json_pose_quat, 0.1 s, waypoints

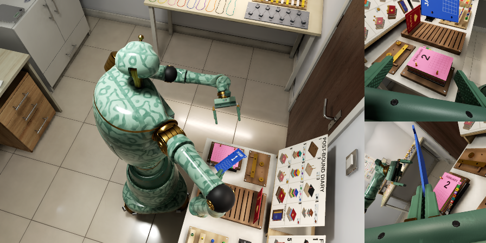R 213 -391 241, 88 41 -25, 19 -77 -61, 3. L 433 -167 200, -38 -81 -45, -85 49 -18, 110. Base. Camera -187 -711 1521, 27 44 -86, 84 -55 -2
{"right": {"position": [0.213, -0.391, 0.241], "rotation": [0.326, -0.785, 0.096, -0.517], "gripper": 0.003}, "left": {"position": [0.433, -0.167, 0.200], "rotation": [0.412, 0.383, -0.760, 0.326], "gripper": 0.110}, "base": [0.000, 0.000, 0.000]}

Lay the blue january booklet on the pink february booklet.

{"right": {"position": [0.243, -0.339, 0.224], "rotation": [0.378, -0.711, 0.249, -0.538], "gripper": 0.000}, "left": {"position": [0.434, -0.167, 0.200], "rotation": [0.415, 0.384, -0.757, 0.328]}}
